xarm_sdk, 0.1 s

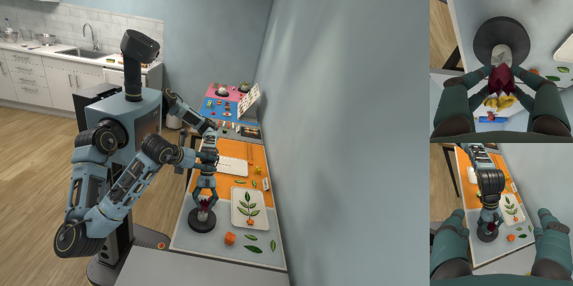R 371 -108 358, 32 74 -59, 93 -13 34, 112, tips 19 -66 131, 19 66 131, -19 66 131, -19 -66 131. L 412 -48 107, 16 -39 -91, 93 38 0, 29, tips 19 23 130, 19 -23 130, -19 -23 130, -19 23 130. Base. Camera 537 -728 827, -16 85 -51, 95 27 15
right.set_servo_cartesian([371.4, -107.7, 357.5, 150.5, -46.9, 104.6])
right.set_gripper_position(850)
right.move_thumb(18.6, -65.8, 131.2)
right.move_index(18.6, 65.7, 131.2)
right.move_middle(-18.6, 65.7, 131.2)
right.move_ring(-18.6, -65.7, 131.2)
left.set_servo_cartesian([411.8, -48.4, 106.9, 179.8, 24.7, 112.1])
left.set_gripper_position(220)
left.move_thumb(18.7, 22.5, 130.5)
left.move_index(18.6, -22.6, 130.2)
left.move_middle(-18.6, -22.6, 130.3)
left.move_ring(-18.6, 22.6, 130.3)
base.move(0.0, 0.0, 0.0)

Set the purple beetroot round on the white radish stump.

right.set_servo_cartesian([371.3, -107.6, 357.5, 150.4, -46.9, 104.6])
left.set_servo_cartesian([411.8, -49.4, 96.9, 180.0, 25.1, 111.7])
left.set_gripper_position(106)
left.move_thumb(18.6, 18.9, 129.0)
left.move_index(18.6, -17.1, 128.7)
left.move_middle(-18.6, -17.2, 128.8)
left.move_ring(-18.6, 17.1, 128.8)
base.move(-0.2, 0.0, 0.0)
